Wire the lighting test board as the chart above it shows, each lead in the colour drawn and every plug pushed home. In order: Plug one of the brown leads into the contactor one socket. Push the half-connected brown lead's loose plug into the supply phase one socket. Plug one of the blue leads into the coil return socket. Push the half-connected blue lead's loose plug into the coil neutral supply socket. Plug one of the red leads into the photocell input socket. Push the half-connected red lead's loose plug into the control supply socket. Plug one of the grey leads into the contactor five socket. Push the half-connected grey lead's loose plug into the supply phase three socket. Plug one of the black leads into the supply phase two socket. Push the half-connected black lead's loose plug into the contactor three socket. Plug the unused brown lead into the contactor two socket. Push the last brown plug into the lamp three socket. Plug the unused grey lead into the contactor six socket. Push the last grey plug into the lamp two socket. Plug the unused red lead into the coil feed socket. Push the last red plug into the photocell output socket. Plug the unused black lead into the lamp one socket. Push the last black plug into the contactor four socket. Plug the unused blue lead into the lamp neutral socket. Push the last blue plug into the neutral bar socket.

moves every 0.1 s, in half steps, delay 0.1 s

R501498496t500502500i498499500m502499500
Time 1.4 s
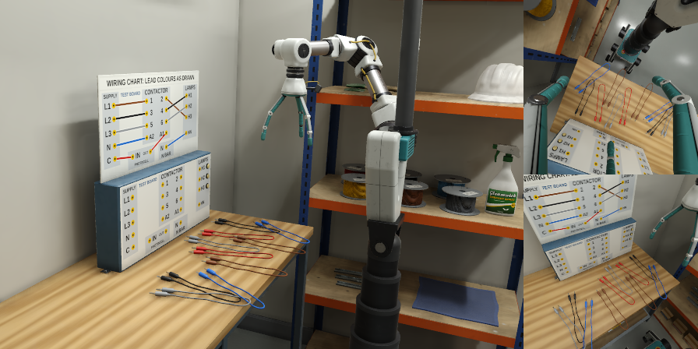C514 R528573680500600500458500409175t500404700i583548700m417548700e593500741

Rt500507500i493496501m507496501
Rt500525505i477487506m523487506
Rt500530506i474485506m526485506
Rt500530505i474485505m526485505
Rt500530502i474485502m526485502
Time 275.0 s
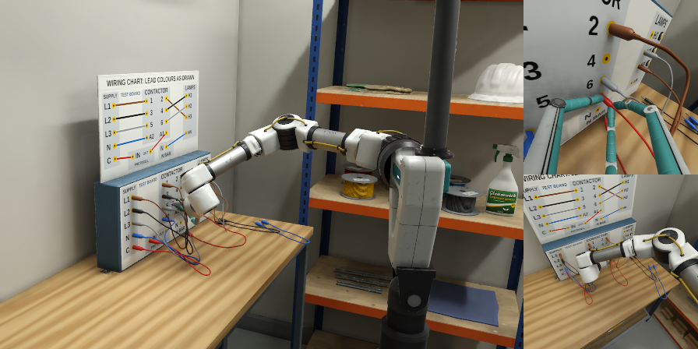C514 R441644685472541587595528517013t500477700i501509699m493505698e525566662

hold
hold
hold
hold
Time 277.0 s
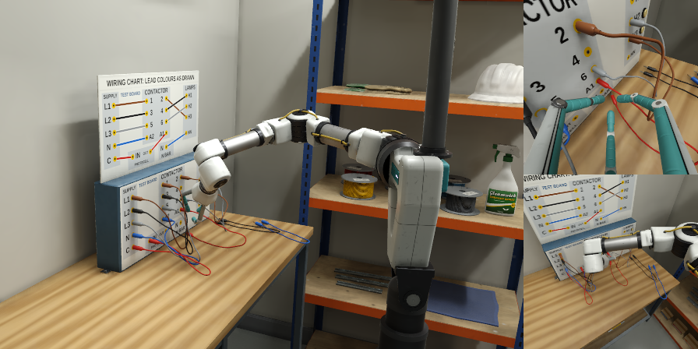C514 R447642674470568567588547491027t500480700i518510699m483510700e536561674

R502526490465522521500
R499526491464522523500
R501528492466522524500
R500530494465524526500
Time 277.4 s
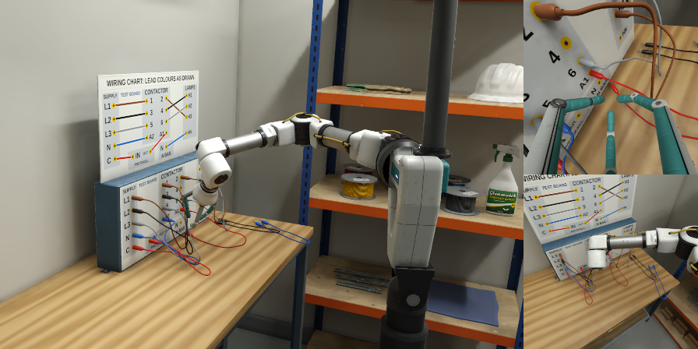C514 R447648671469577556579553470027t500480699i518510699m483510700e540564677

R501532496467524526500
R503532499468524529500
R507536505473526526500
R509538510477528523500
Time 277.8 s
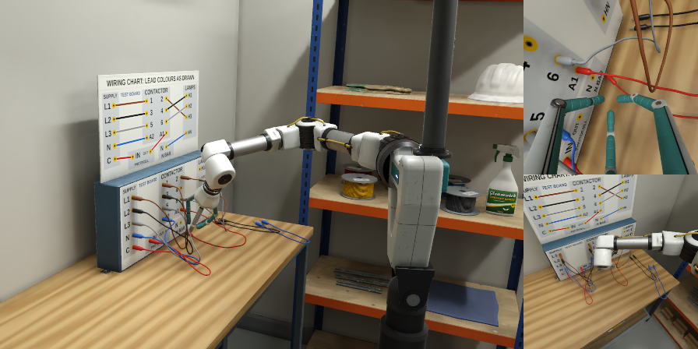C514 R447654671464582545563557448027t500480699i518510699m483510700e547570682

R513542524486534516500
R512540536493540508500
R509540544497542503500
R503538544499538502500e473516481
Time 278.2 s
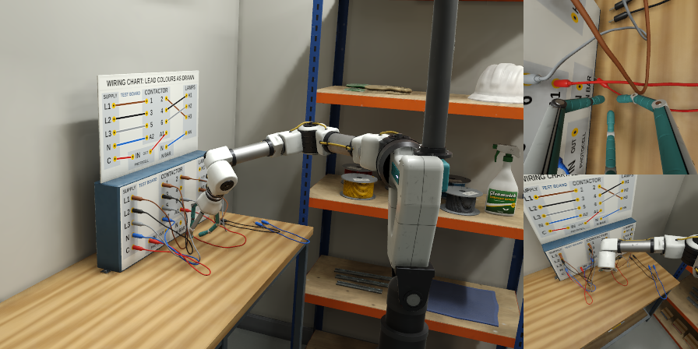C514 R448661675467582546549557434027t500480699i518510699m483510700e548573682

R502528530500526500500
R500514517
R502504507
hold
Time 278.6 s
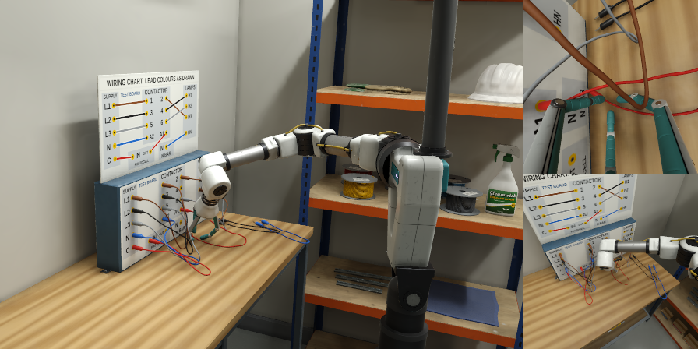C514 R449665680473582550539557428027t500480699i517510699m483510699e544574680

hold
hold
hold
Rt500501501
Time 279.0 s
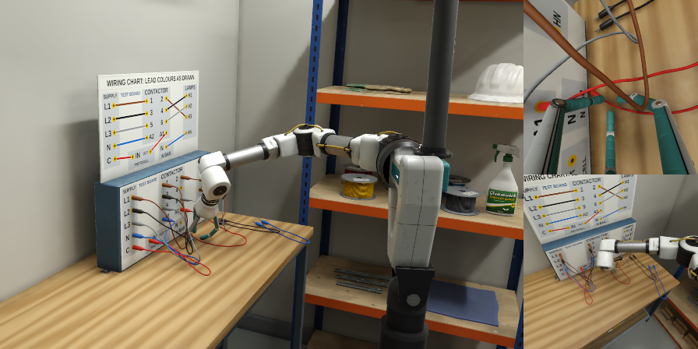C514 R449665680473582550539557428027t500480699i517510699m483509699e544574680

Ri500501501
Rm500502501
hold
hold
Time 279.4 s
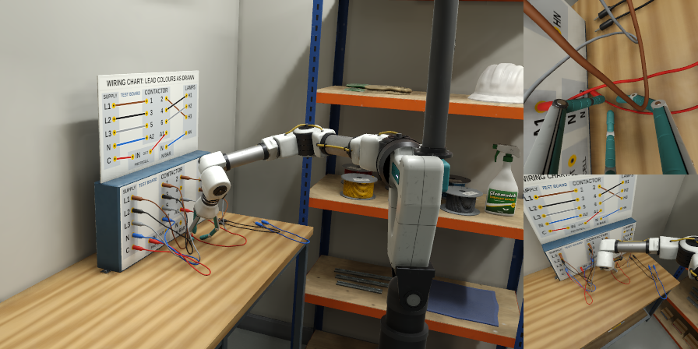C514 R449665680473582550539557428026t500481700i517509700m483509700e544574680

Rt500500499m500502500
hold
hold
Rm500503500
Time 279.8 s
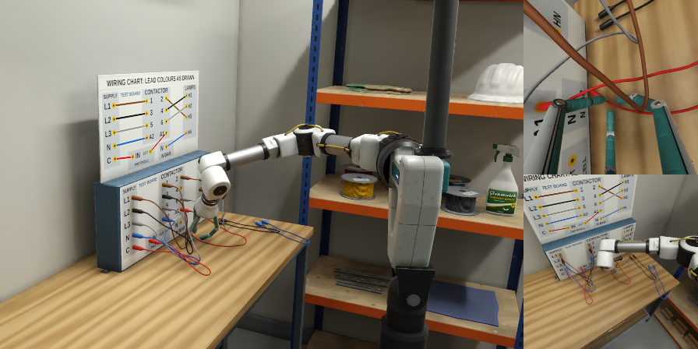C514 R449665680474582550539557428026t500481699i517509700m483509699e544574680

Ri501502500
Rt500499500
hold
Ri483490496m517491497
hold
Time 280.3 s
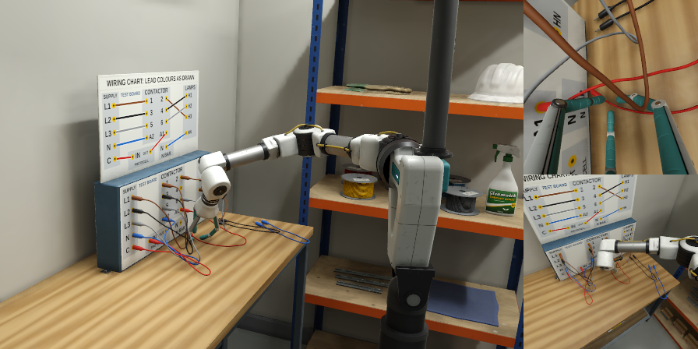C514 R449665681473582550539557428026t500480699i517509699m483510699e544574680

hold
hold
Ri495499499
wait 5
R506496485500488500500
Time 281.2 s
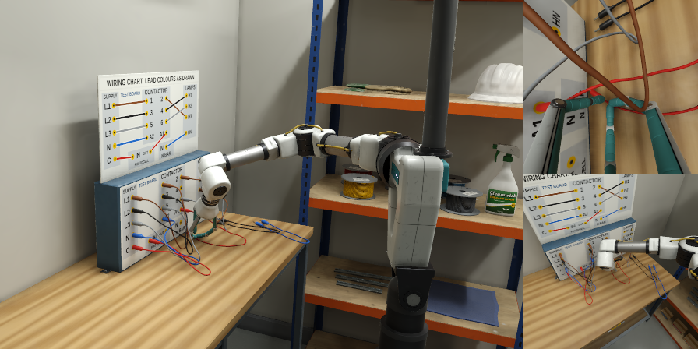C514 R449666681474582551539557428007t500480699i504500697m495502698e544574680

R510494472500474500500
R512494466500464500500
R510494467500458500500
R505496470499456502500
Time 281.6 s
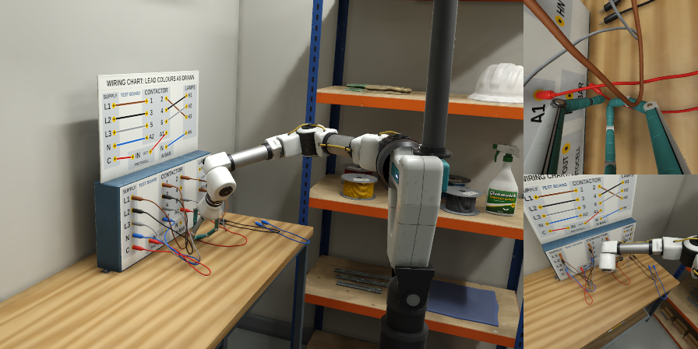C514 R450665676466582546551557435007t500480699i504500697m495502698e548574683

R503496469499454502500
R503496469500454500500
R503496469500454500500
R501498468500454500500
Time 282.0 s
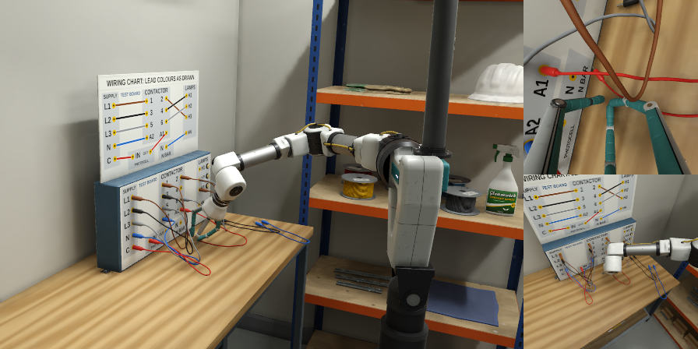C514 R449665672456582537564557448007t500480699i504500697m495502698e553574686

R500498470500456500500
R500498477500468500500
R501496485
hold
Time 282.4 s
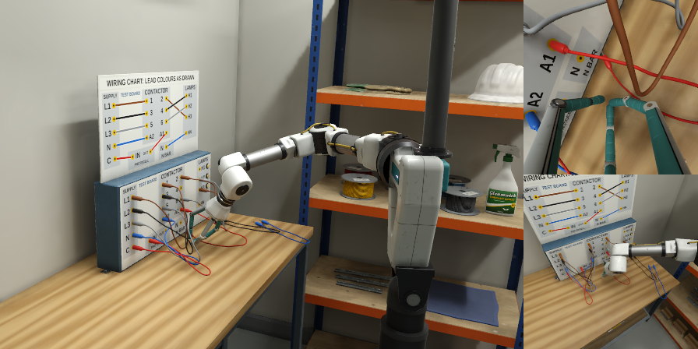C514 R449665667449582526574557464007t500480699i504500697m495502698e559574688

hold
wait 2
Ri510508502m491507502
Ri512509502m489508502
Ri512508502m489507502
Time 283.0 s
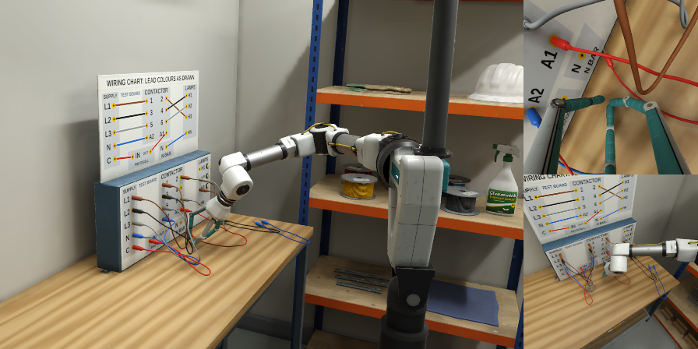C514 R449665666449582525574557464008t500480699i505502697m494503698e559574688

hold
hold
Ri501501500m497502500
Rm496503500
Rm496504500
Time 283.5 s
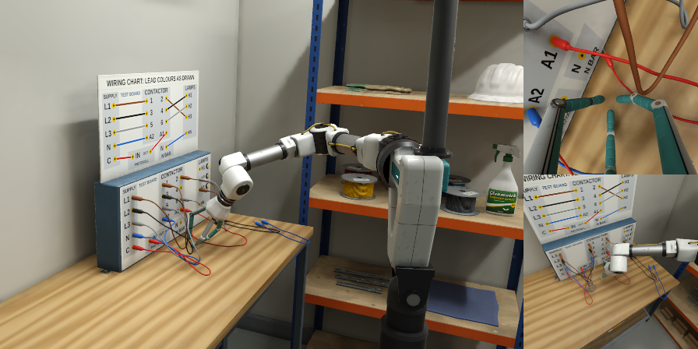C514 R449665666449582525574557464026t500480699i517510699m483509699e559574688

hold
Rm498503501
Rm499503502
Rm500502502
Rm501501503
Rm502501502
R502494505m500500499
R506484519e516488508
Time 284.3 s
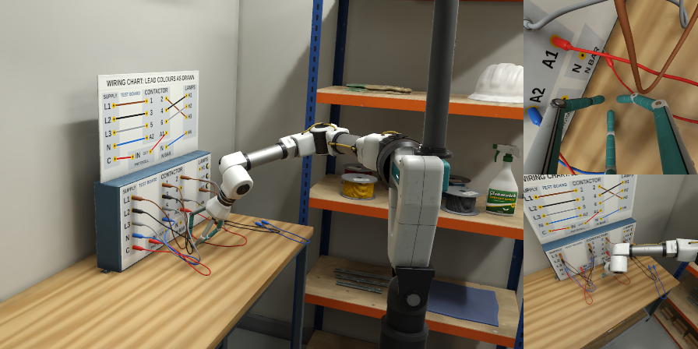C514 R449665666449582525574557464027t500480699i517510699m483510701e559574688

R507478528500508500500
R506480525499522502500
R501488520500534500500
R494494515502540501500
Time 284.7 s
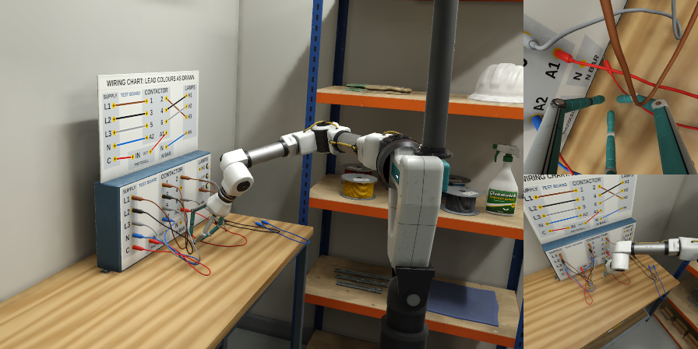C514 R449663670450582527572557461027t500480699i517510699m483510699e560572689

R493496519502544501500
R493496519502544501500
R494496521500546500500
R492496521500544500500
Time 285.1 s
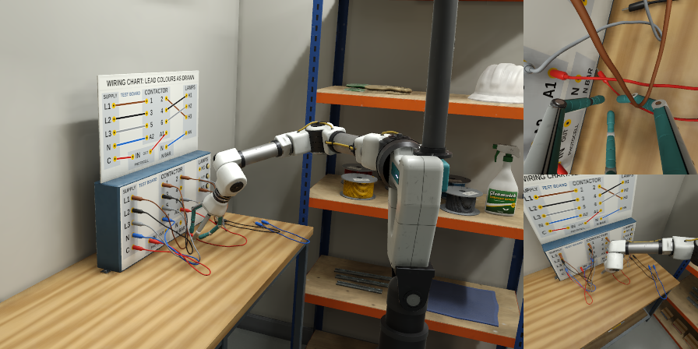C514 R449662675459582539560557444027t500480699i517510699m482510699e552573685

R494500521500544500500
R495502519500540500500
R498508518500532500500
R498514516
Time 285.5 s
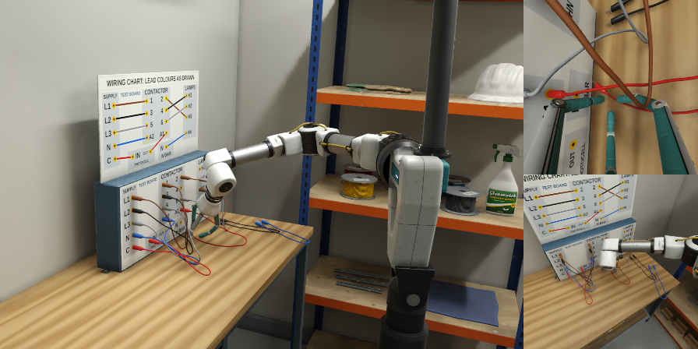C514 R448663678468582547547557432027t500480699i517510699m482510699e547574682

R501516515
R503512510502504501500
R502508505
hold
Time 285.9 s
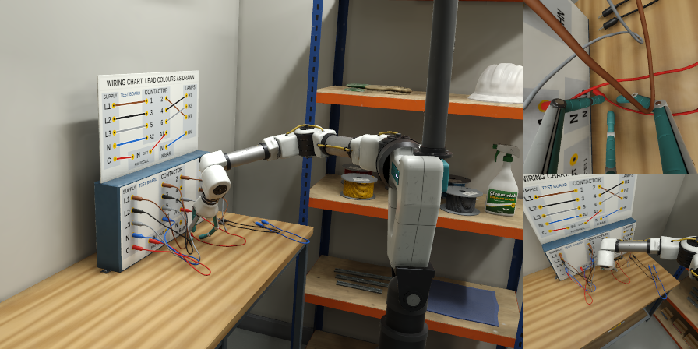C514 R448665681472582550541557429027t500480699i517510699m482510699e545575680

R503504503t500501500
Rm500500501
Rt500501501
Rm500501501
Ri501501501
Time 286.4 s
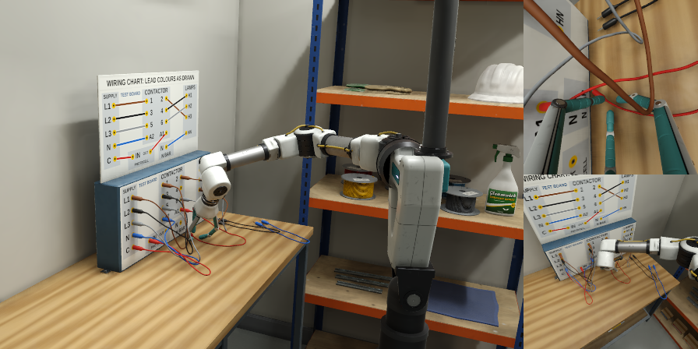C514 R448665681472582550540558429026t500480700i517509699m483508699e545575680

Rm500502501
Ri489494501m511495500
Ri477487491m524488491
R502502501i479489491m521489491
Ri487493491m514493492
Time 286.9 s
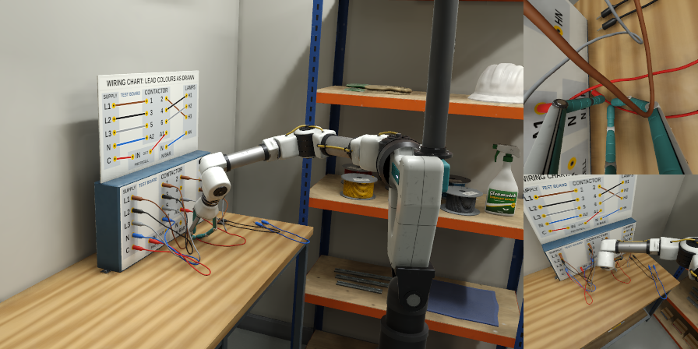C514 R448666682472582551540558429007t500480700i505499696m495499696e545575680

Rm512497494
hold
Ri487498495
hold
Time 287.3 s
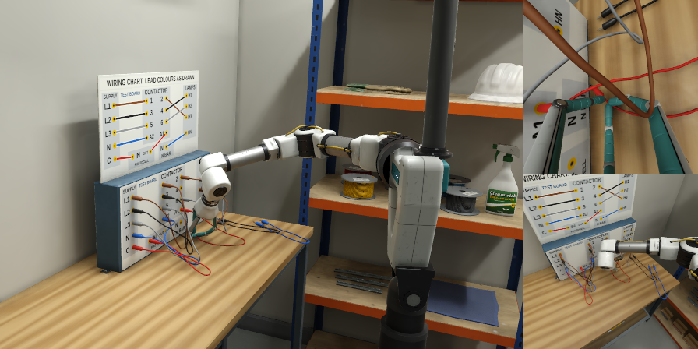C514 R448666682472582551540558429007t500481700i506498695m496498694e545575680

hold
hold
R504504495498496499500
R508508490498490499500
R512508479498480499500e516498510
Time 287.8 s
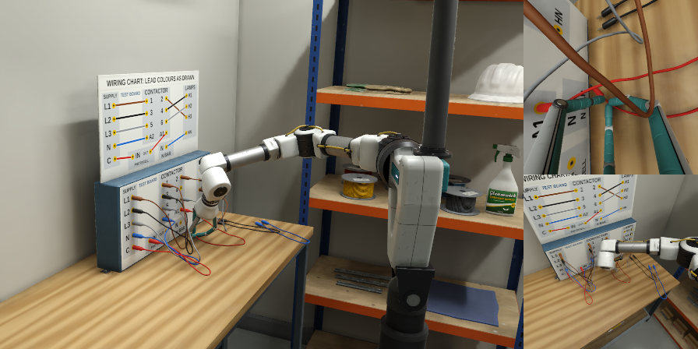C514 R448666681472582550541557429007t500481700i506498695m496498694e545575680

R514504467500470500500
R514498462500462500500
R510498461500456500500
R507496464500454500500
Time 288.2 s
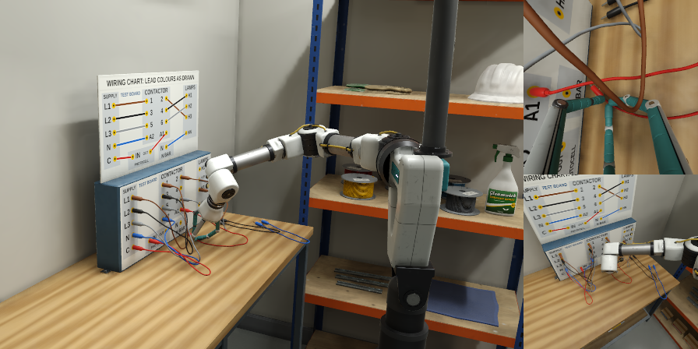C514 R450667676463582543554557439007t500481700i506498695m496498695e550574684

R502496465500452500500
R502496465500452500500
R500498464500452500500
R502498467500452500500
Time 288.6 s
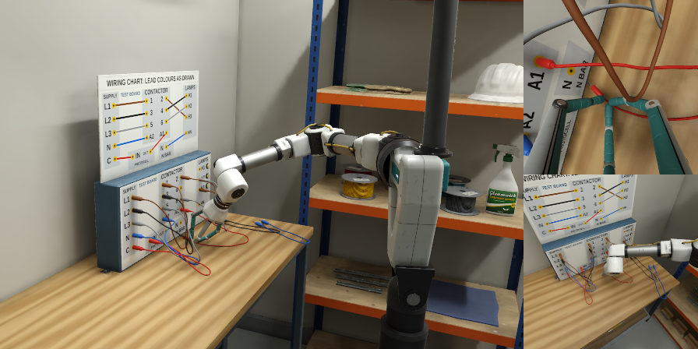C514 R449667670453582532569557455007t500481700i506498695m496498694e556574687

R502498467499452502500
R501496475499466502500
hold
R499496491500492500500
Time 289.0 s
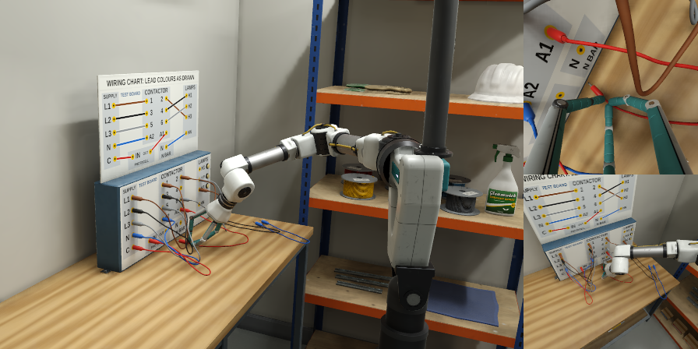C514 R448667665447582522576557470007t500481700i506498695m496498694e560574689

hold
R501498496
hold
hold
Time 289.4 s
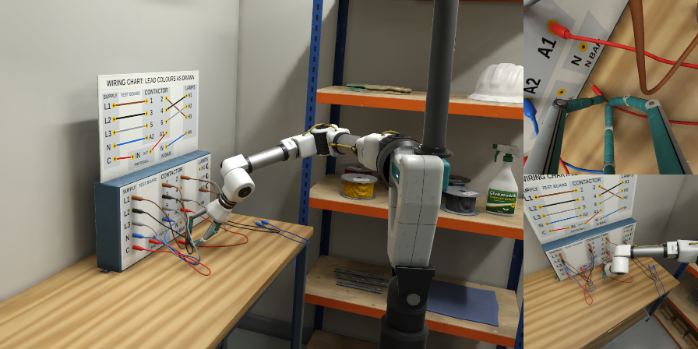C514 R448667665447582521577557471007t500481700i506498695m496498694e560574689

R503494499i513514506m485514506
R503490499t500500499i516517506m482517506
R503486499i518517506m480517506e500494500
R505492498i515514504m484514504e498494499
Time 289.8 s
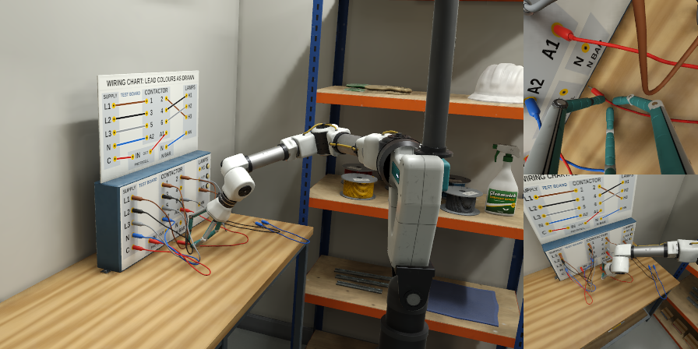C514 R448666665446582521576558471020t500481700i514507698m486507698e560574689

R503494497499506497500i511511503m489511503
R503492497499510497500m492509503
R503490497500514500500i506507502
R504488495500516500500i503505502m497505502
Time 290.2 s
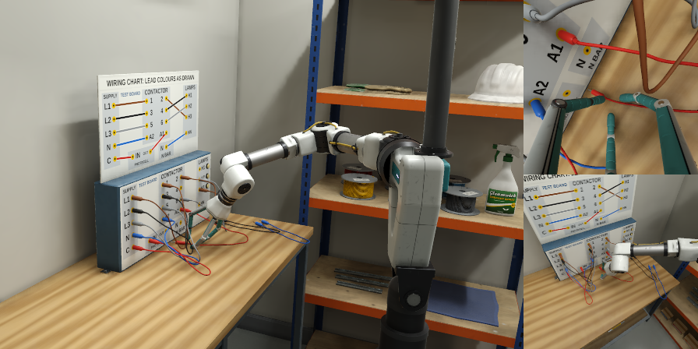C514 R448664665447582522576557469036t500481699i523514701m477514701e560573689

R504490495i500502501m499503501
R501492496i498500500m501501500
Ri495496499m505496499
R501494498i494494498m507493498
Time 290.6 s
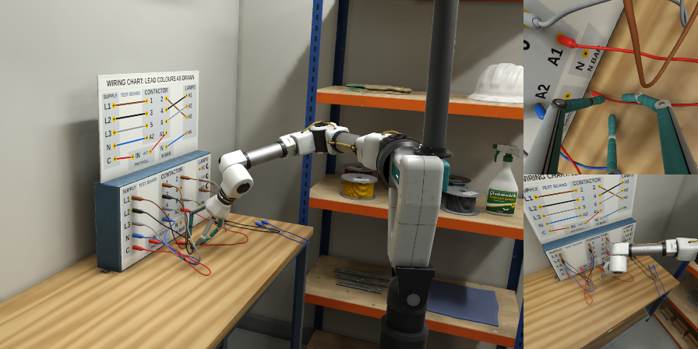C514 R448663665449582525574557464039t500481699i524517702m476517702e558572688

Ri495494498
Rm503496499
hold
Ri499499500
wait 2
R499496502500488500500
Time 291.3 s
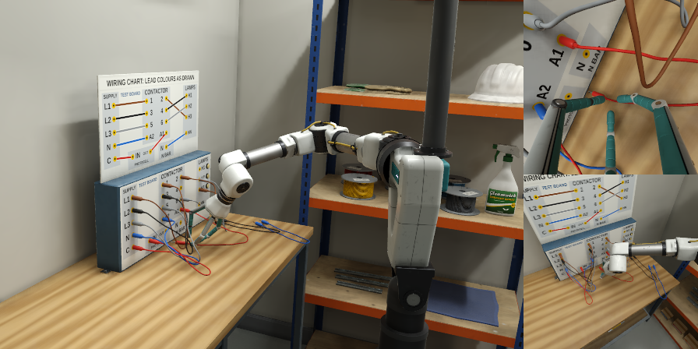C514 R448663665449582525574557464027t500481699i517510700m482510700e558572688

R496498505500474500500
R492498510500462500500
R488500510500460500500
R478500509499470502500
